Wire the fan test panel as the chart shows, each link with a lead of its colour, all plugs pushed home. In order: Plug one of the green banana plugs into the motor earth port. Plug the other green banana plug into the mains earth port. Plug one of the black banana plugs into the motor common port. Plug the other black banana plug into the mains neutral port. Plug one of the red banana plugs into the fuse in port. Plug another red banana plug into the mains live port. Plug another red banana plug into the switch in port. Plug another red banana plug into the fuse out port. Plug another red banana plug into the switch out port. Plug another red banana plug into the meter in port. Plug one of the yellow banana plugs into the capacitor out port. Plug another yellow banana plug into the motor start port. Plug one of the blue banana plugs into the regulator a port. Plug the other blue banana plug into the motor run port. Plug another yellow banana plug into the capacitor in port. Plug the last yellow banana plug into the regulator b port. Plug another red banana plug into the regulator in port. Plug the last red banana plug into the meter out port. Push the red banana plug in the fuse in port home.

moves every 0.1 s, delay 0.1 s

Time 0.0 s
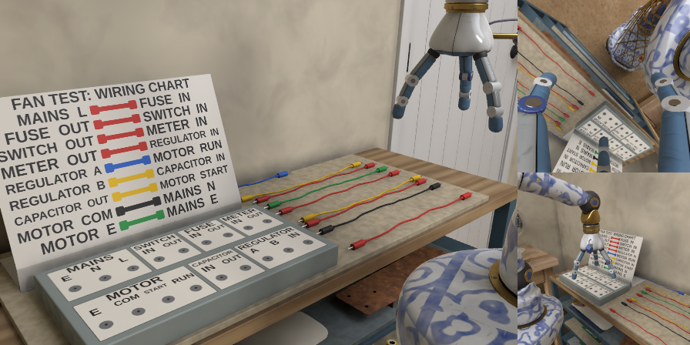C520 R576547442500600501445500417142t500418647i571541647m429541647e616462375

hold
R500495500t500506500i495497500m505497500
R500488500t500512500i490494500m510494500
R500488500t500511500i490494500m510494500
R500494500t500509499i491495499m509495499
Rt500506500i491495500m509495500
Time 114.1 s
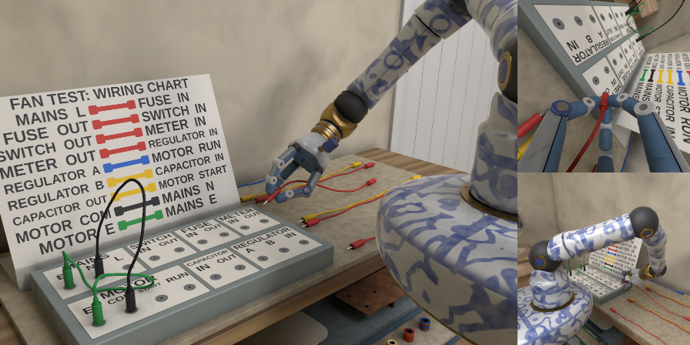C520 R509596479436557449424459550008t500487645i513507646m496507644e596499482

R490477490509502487500
R480481479514502481500t499510495i488491493m509493494
R471489470517502477500t499511494i486490491m511492492
R468496467518503476500t499513493i484489490m513491491
R468498466519504476500t499514493i483488489m514491490
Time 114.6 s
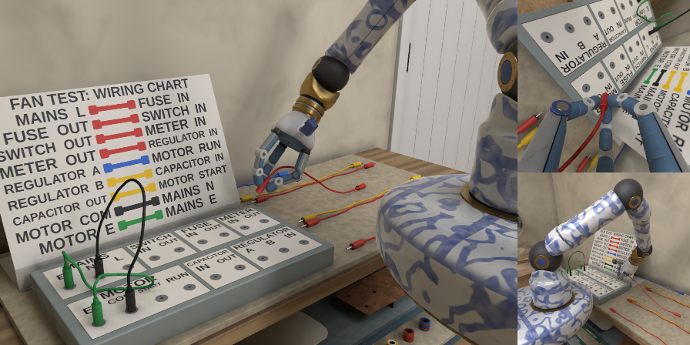C520 R500589470455583466415473545007t500487645i513507646m496507643e572473466

R468496467519504477500t499514493m513491490
R467494467520504478500t499514492e430481425
R467493468520504478500t499514492e438493425
R468494468520504477500
R467496468520504477500
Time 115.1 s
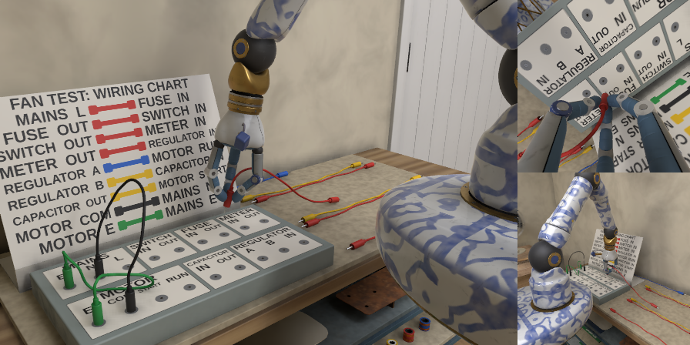C520 R484587454490600499412492546007t500488645i513507646m497507643e538464429

R473505474519504480500
R483515484516503484500
R493520493511501490500
R498518498t499511495i486490492m509492493
R501512500501500499500t499510495i488491493m508493494
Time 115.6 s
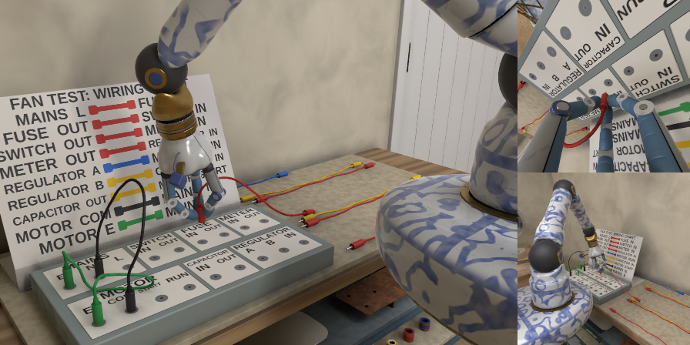C520 R475592444517595524413503550007t500488645i513507646m497507643e521477411

Rt499509496i489491494m507493495
Rt499510495
Rt499510495
hold
R500499501498500501500
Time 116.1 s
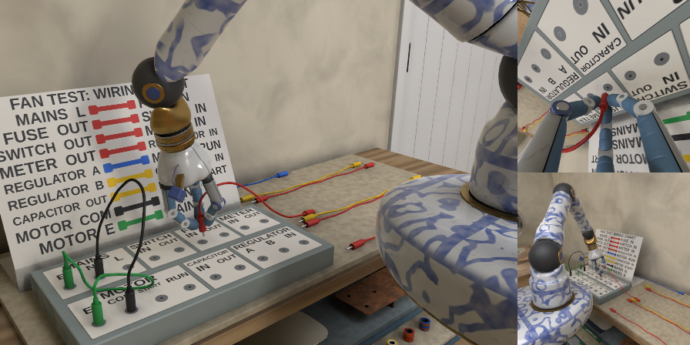C520 R476594444518595524413504550007t500487646i513506647m496507643e520478411

R500499501494500503500
R501499501491500504500
R501498501490500504500
R501499500493500504500
R501501500
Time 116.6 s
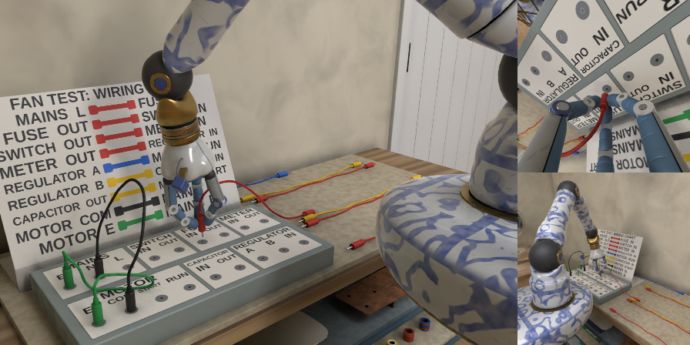C520 R476594445513598514413505549007t500487646i513506647m496507643e523476417

R501501499499500500500t499510495
R500501500t499510495m507493495
Rt499510495
Rt499510495
Rt499510495
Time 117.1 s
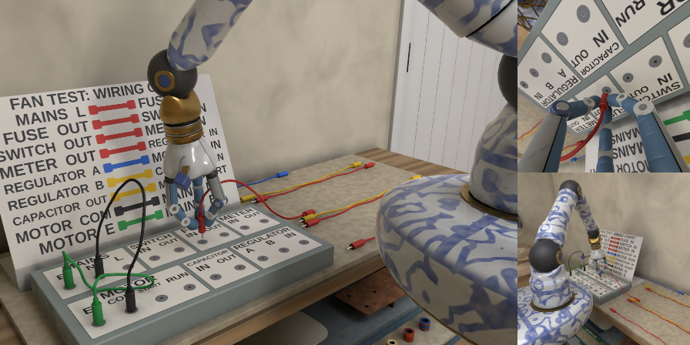C520 R476594444512599511413505549007t500487646i513506647m496507644e524475419

R500500501499500501500t499510495
R500501502498500502500t499510495
R500502502t499510495
R500503501t498510495
R500504500t498510495
R500505500t498510495
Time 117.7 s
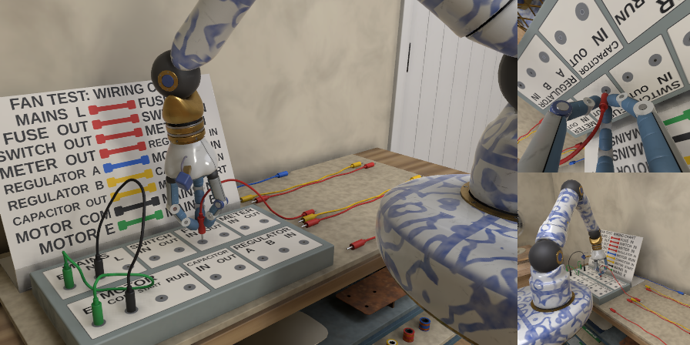C520 R476595445510599509413504549007t500487646i513506647m496507644e524476421

R500505500t498510495i490492494
R500506500t498510494m507492494
R500505500t498510495
Rt498511495i489491493m508492494
Rt498512494i487490492m509491493
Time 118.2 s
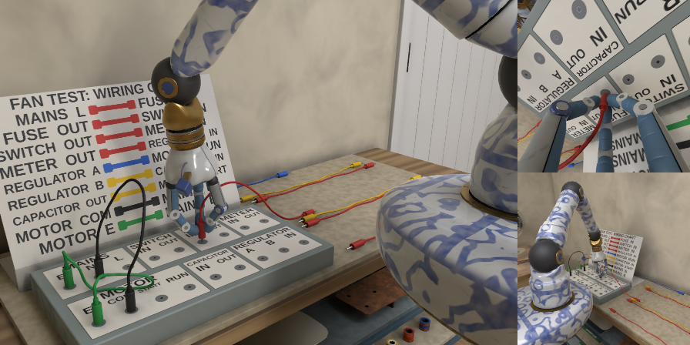C520 R476598445510599509413504549007t500487645i513506647m496506643e523477421

Rt498514492i485489490m511490491
Rt498515492i484489490m512490491
R500502500t498522486i475484481m520485482
R500505500t498523485i473483479m521484480
R500508500t498524485i473482478m521484480
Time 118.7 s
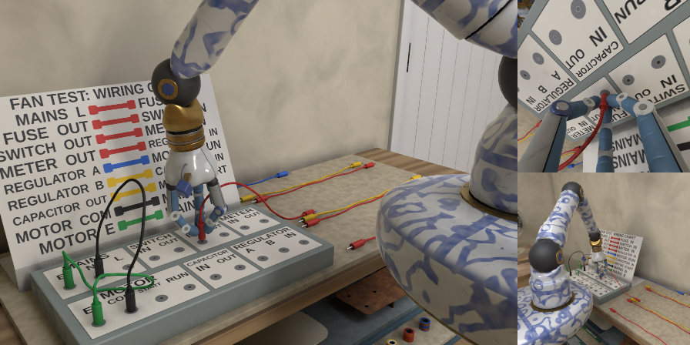C520 R476598445510599509413504549006t500488645i513506646m498506642e522478421

R501510500t498523486
R501512500t498523486i473483479
R501514500t500522486i469484476
R501514500
hold
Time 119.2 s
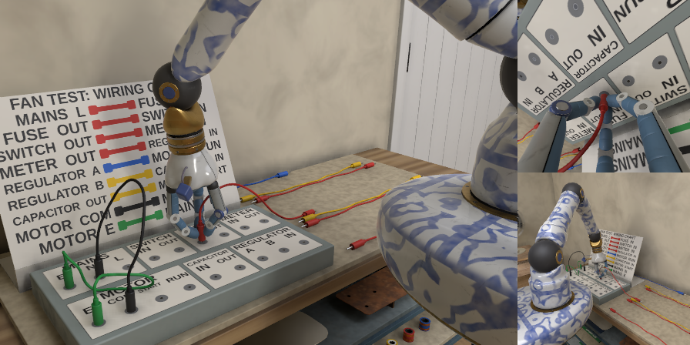C520 R476600445509599509413504549004t500488645i510507645m499505640e522478422

Rm519485483
R501511498
hold
Rt500521488i474484481m517486486
R500506498t500510496i487492493m508493495
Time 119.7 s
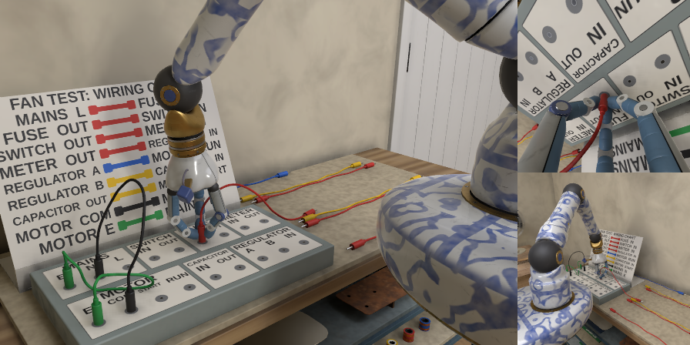C520 R476600446509599509413504549004t500487645i510507645m499505640e522479422

R500503498t500499500i500500501m501500500
R500502497i501500500m500501500
R500502496t500499499i502500499m499501499
R499501495t500499499i502500499m499500499
R499500495t500497499i503501499m498500499
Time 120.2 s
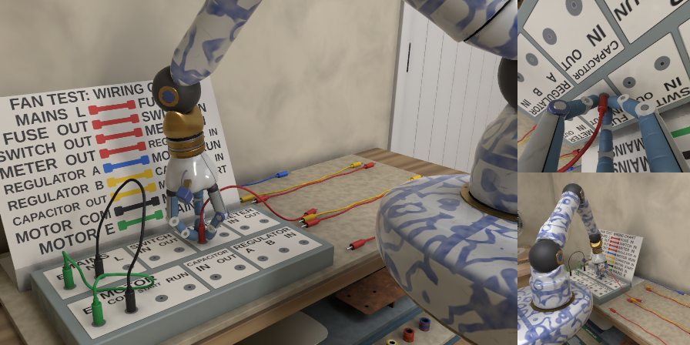C520 R475601445510599509413504549011t500484645i512508645m495508642e522479421

R499500496i503501500
hold
R498491498t500501500m503499498
R497479497m504498498
R492465494
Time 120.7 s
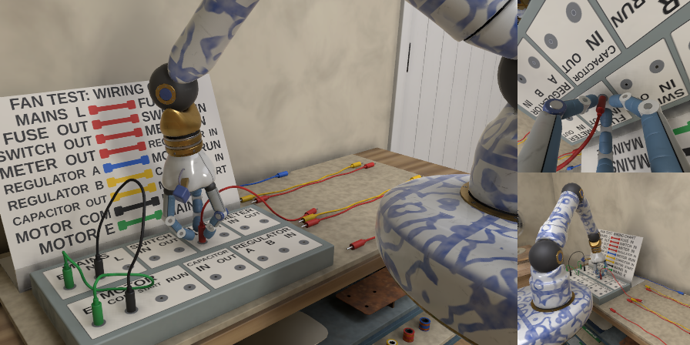C520 R474597443510599509413504549014t500483644i515509645m494509641e523477420

R486456492m501498499
R486451494t500498501i502501501m493502503
R493451499t500497502i503501502m490503505
R511463512t500496502m490503505
R530480525i502501501m493502503
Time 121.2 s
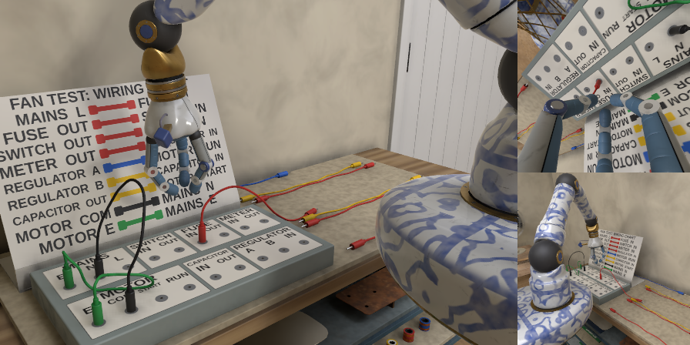C520 R470575442510599509413504549020t500481646i517510646m488509644e528469417

R539492531
R537497529m497501501
R525499519
R511500508
hold
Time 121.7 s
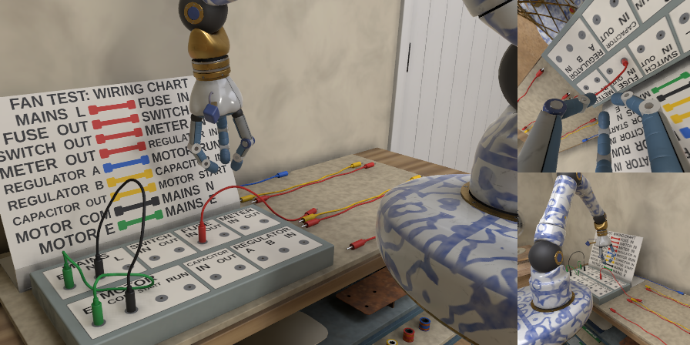C520 R486572454510599509413504549026t500479647i518511647m482511646e539461422

hold
hold
B494500500
R500500500 B480500500
B464500500
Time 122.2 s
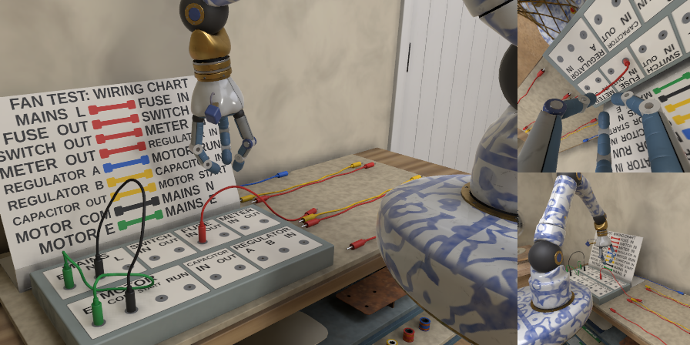C520 R488572452510599509413505549026t500479647i518511647m482511646e541461419

B455501500
B456501500
B467501500
B483500500
hold
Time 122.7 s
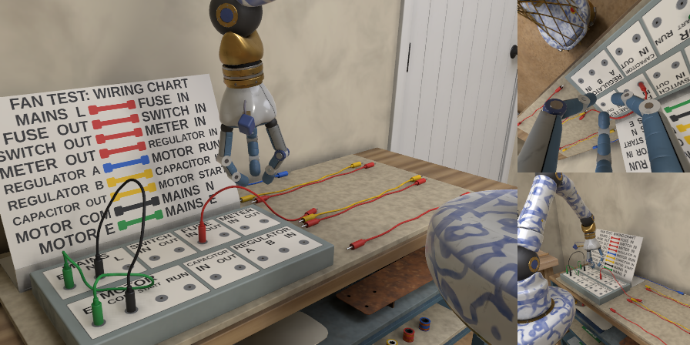C520 R500572437510599510413504549026t500479647i518511647m482511646e552461405

hold
hold
hold
hold
hold
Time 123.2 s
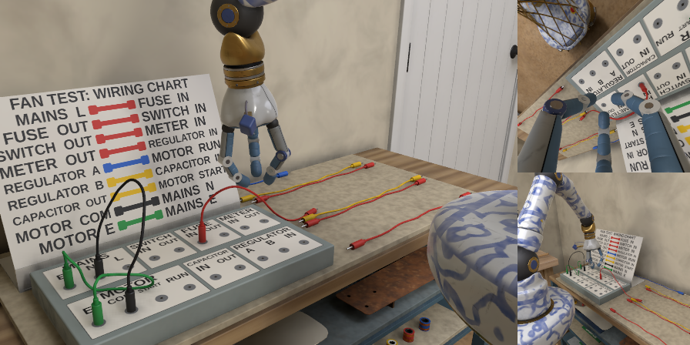C520 R499572438510599509413504549026t500479647i518511647m482511646e552461405

R507493503501495499500
R516487507502488498500
R528488513503480497500
R536493517504474496500
R538499521505471494500
